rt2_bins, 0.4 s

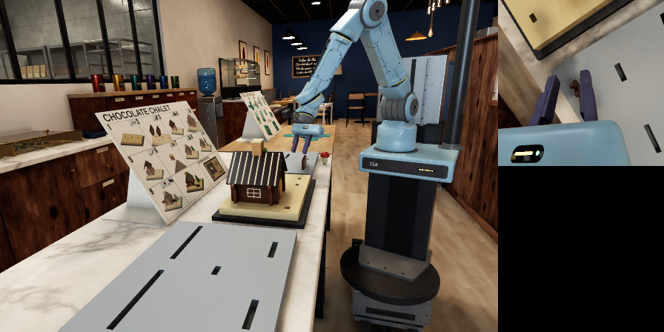R 508 -221 913, 56 0 -83, 3 -100 2, 30. Base. Camera 1379 256 1132, -76 -59 -27, -60 80 -5

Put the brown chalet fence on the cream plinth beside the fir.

0 88 120 118 128 112 179 149 128 128 128
